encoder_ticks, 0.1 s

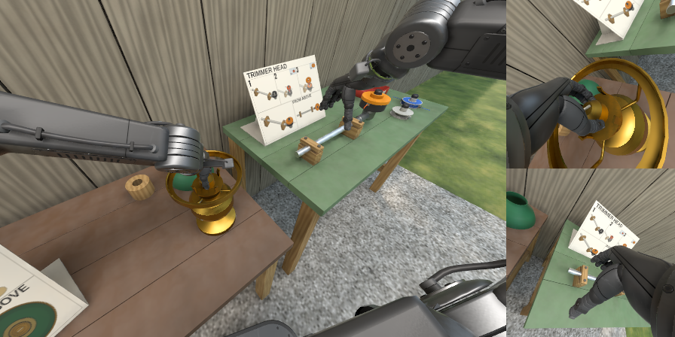R joints -4 119 19 116 100 -58 38, 469 -329 1061, 0 0 -100, 100 0 0, 81, tips 13 -10 103, 18 89 104, 3 90 105, -11 90 102, -24 88 86. L joints 124 17 -122 115 71 -57 97, 488 1 914, -1 1 -100, -99 14 1, 32, tips 14 -16 104, 20 -61 105, 5 -61 105, -8 -33 51, -18 -33 46. Torso joints 613. Base. Camera 132 -24 1286, 68 -20 -70, -28 -96 0
1999,3404,2268,3367,3190,1385,2482,81,13,-10,103,18,89,104,3,90,105,-11,90,102,-24,88,86,3458,2245,657,3353,2858,1398,3148,32,14,-16,104,20,-61,105,5,-61,105,-8,-33,51,-18,-33,46,613,0,0,2048

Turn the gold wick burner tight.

2001,3404,2268,3367,3191,1383,2481,81,13,-10,103,18,89,104,3,90,105,-11,90,102,-24,88,86,3440,2345,638,3341,2935,1643,2676,18,11,-24,102,20,-57,104,5,-57,104,-8,-33,49,-18,-33,44,612,0,0,2048
